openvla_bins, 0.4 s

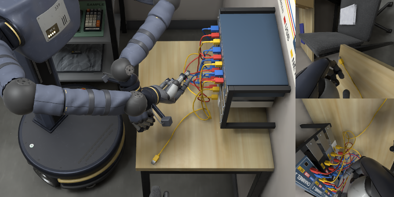R 122 -63 1406, 70 -68 23, 13 43 89, 19, tips 15 24 125, 15 71 125, 6 44 74, -10 40 66, -21 39 59. L 13 68 1520, 65 29 70, 23 -96 19, 15, tips 17 -26 106, 17 -68 108, 6 -44 74, -10 -41 66, -22 -39 59. Camera 1394, -3 -55 -84

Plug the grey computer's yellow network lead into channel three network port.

120 166 105 114 119 77 9 129 137 126 129 119 126 128 128 126 128 128 126 128 128 126 130 145 124 105 87 96 40 128 128 128 128 128 128 128 128 128 128 128 128 128 128 128
